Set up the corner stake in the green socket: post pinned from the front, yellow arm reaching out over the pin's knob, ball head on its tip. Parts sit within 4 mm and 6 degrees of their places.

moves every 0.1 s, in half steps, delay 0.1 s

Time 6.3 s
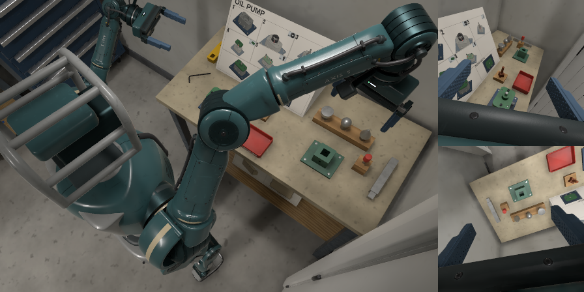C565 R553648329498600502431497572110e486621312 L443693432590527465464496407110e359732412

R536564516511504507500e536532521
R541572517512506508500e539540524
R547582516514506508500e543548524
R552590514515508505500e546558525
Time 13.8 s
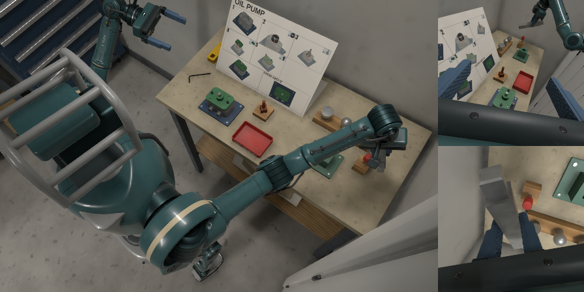C565 R591725339530595500406529519025e512711320 L443693432590527465464496407110e359732412

R471466513473478495500
R472470511471478496500
R472476511471478496500e483500517
R473480512473480495500e474502523
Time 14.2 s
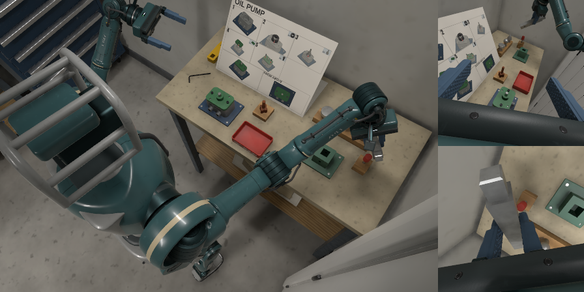C565 R585718341534593484406534496025e511710322 L443693432590527465464496407110e359732412

R471482513473480495500e472504523
R471486513471478496500e470508522
R473492512471478496500e471512520
R473494512471480496500e468514518
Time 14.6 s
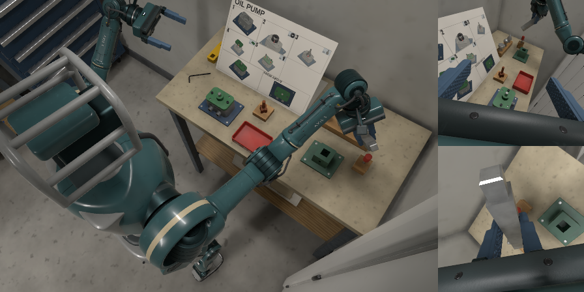C565 R579716344540587470409533473025e505712327 L443693432590527465464496407110e359731412

R473500512471480498500e471518513
R471502515471478496500
R473508514471478496500
R473512514473480495500
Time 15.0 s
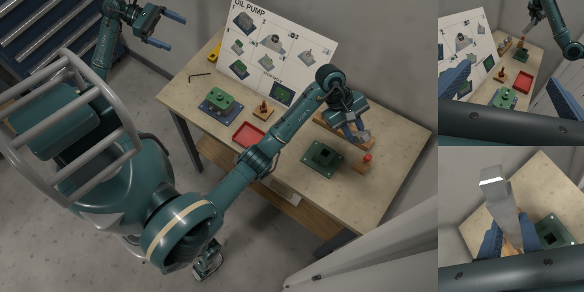C565 R573716347548577459416527452025e499716330 L443693432590527465464496407110e359732412

R473516514473480495500
R473520514471478496500
R473524514471480496500
R471528515471480496500
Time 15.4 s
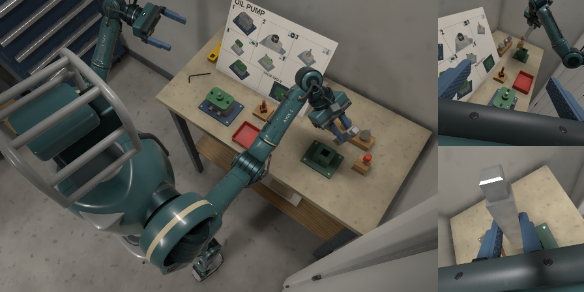C565 R568720350558566452426516435025e494724328 L443693432590527465464496407110e359732412

R473528514473480497500
R477528513476482498500
R486528508484488497500
R491528505490494497500
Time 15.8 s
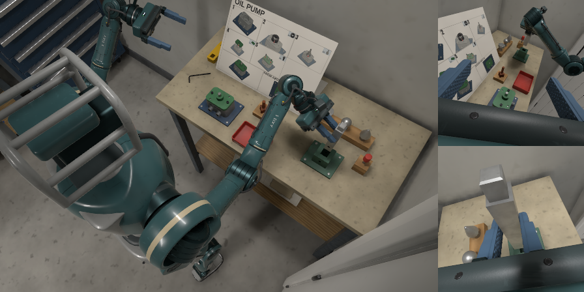C565 R563727353566554448437503422025e489731325 L443693432590527465464496407110e359732412

R496516501
hold
hold
hold
hold
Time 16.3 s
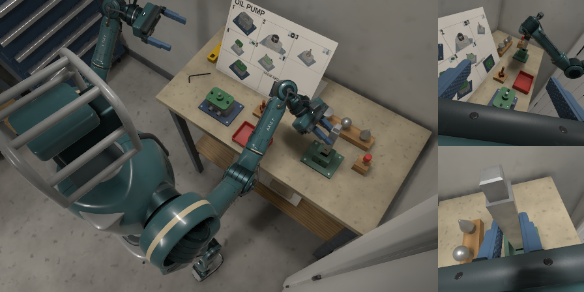C565 R562732354568552448439500421025e487734324 L443693432590527465464496407110e359732412

R498494501
hold
R497494499
hold
hold
